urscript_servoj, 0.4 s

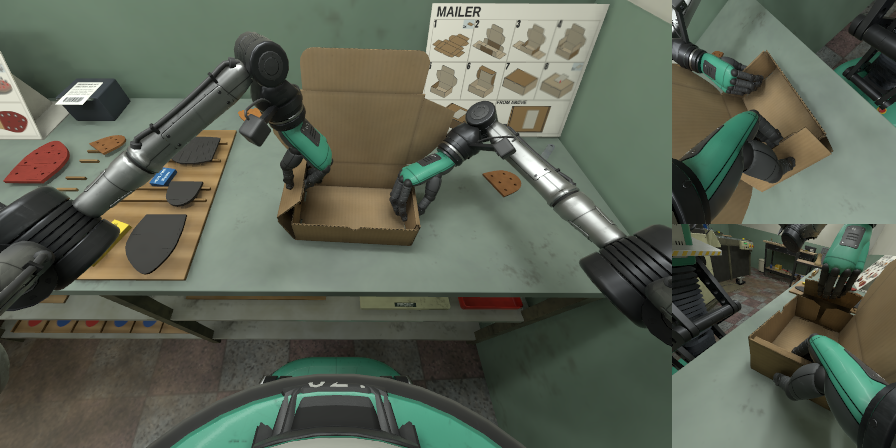R joints 52 34 -45 69 102 -100 -63, 440 -162 28, -45 8 -89, -8 99 13, 1, tips 20 43 123, 16 60 125, 3 59 124, -12 56 120, -29 56 109. L joints 62 27 -52 98 70 -100 -36, 454 74 106, 2 37 -93, 5 93 38, 0, tips 15 -32 124, 20 -46 124, 4 -46 124, -12 -48 121, -28 -51 110. Torso joints 258. Base. Head 0 50. Camera 117 2 479, 55 0 -83, 0 -100 0
servoj([0.9023, 0.5995, -0.7769, 1.1993, 1.7786, -1.7381, -1.0950]) # right
rq_move(251) # right
set_thumb([0.020, 0.043, 0.123]) # right
set_index([0.016, 0.060, 0.125]) # right
set_middle([0.003, 0.059, 0.124]) # right
set_ring([-0.012, 0.056, 0.120]) # right
set_little([-0.029, 0.056, 0.109]) # right
servoj([1.0737, 0.4763, -0.9131, 1.7129, 1.2194, -1.7380, -0.6248]) # left
rq_move(255) # left
set_thumb([0.015, -0.032, 0.124]) # left
set_index([0.020, -0.046, 0.124]) # left
set_middle([0.004, -0.046, 0.124]) # left
set_ring([-0.012, -0.048, 0.121]) # left
set_little([-0.028, -0.051, 0.110]) # left
set_torso([0.258])
set_base([0.000, 0.000, 0.0000])
set_head([0.0000, 0.8775])

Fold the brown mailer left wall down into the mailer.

servoj([0.9044, 0.5699, -0.7932, 1.1162, 1.7797, -1.7549, -1.0959]) # right
rq_move(255) # right
set_thumb([0.020, 0.076, 0.103]) # right
set_index([0.020, 0.037, 0.116]) # right
set_middle([0.004, 0.051, 0.121]) # right
set_ring([-0.012, 0.054, 0.120]) # right
set_little([-0.028, 0.056, 0.109]) # right
servoj([1.0655, 0.4736, -0.9115, 1.6979, 1.2194, -1.7173, -0.6370]) # left
set_thumb([0.016, -0.037, 0.123]) # left
set_index([0.020, -0.045, 0.124]) # left
set_ring([-0.012, -0.047, 0.121]) # left
set_little([-0.027, -0.050, 0.110]) # left
set_torso([0.257])
set_base([0.000, 0.000, -0.0001])
set_head([-0.0011, 0.8774])
